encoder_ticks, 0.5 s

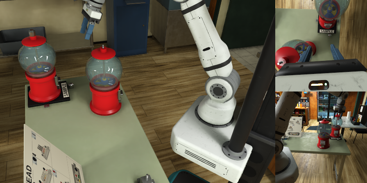R joints -3 28 77 20 64 -65, 686 106 1170, 18 33 -93, 87 -49 0, 60. Torso joints 528. Base. Camera -128 906 1685, 44 -67 -60, -82 -57 4
2010,2361,2927,2280,2780,1313,60,528,0,0,2048

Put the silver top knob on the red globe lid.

2025,2485,2955,2376,2634,1188,60,528,0,0,2048
